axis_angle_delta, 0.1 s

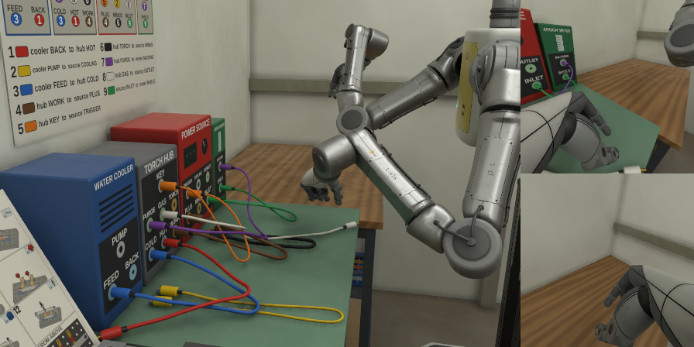R 504 -441 293, 37 21 -91, 43 -90 -3, 18, tips 15 27 134, 16 75 136, 7 47 80, -11 43 71. L 443 135 88, -35 -49 -80, -83 55 2, 11, tips 15 -32 134, 16 -70 136, 7 -47 80, -11 -43 71. Base. Camera 330 1410 507, 22 -94 -27, -97 -23 0

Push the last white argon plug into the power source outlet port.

right position: 0.0 0.0 0.0; thumb: 0.0 0.0 0.0; index: 0.0 0.0 0.0; middle: 0.0 0.0 0.0; ring: 0.0 0.0 0.0
left position: -0.6 1.6 -1.4; rotation: 0.00 0.01 -1.00 8.5; gripper: 1.0; thumb: 0.0 -0.1 0.0; index: 0.0 0.0 0.0; middle: 0.0 0.0 0.0; ring: 0.0 0.0 0.0
base: 0.0 0.0 0.0
